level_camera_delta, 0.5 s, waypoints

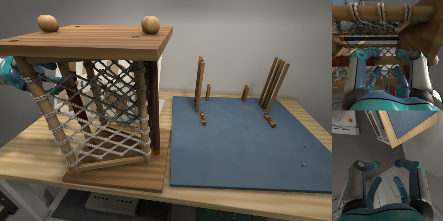R 371 -21 -13, 19 94 29, 95 -25 19, 45, tips 0 -29 123, 29 0 123, 0 29 123, -29 0 123. L -229 131 343, 99 -3 -12, 6 -71 71, 48, tips 0 30 123, 31 0 123, 0 -31 123, -31 0 123. Base. Head 37 34. Camera 380, 0 56 83, 100 0 0

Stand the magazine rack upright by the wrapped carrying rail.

R500500500500500500501t500500500i501500500m500500500r500500500 L506500499500500500499t500500500i500500500m500500500r500500500
